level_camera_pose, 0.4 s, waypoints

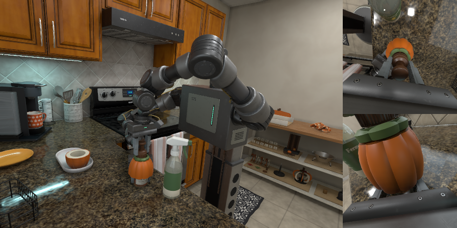R -95 457 695, 18 36 -92, -98 1 -19, 57. L -97 326 694, 0 100 0, -75 0 -66, 41. Base. Camera 480, 2 23 97, 100 -8 0
R476614424518536408402501481057 L476582423500600500425500434041 B500500500

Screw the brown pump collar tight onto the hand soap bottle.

R476614424518536408402500481048 L476583423500600500422500437032
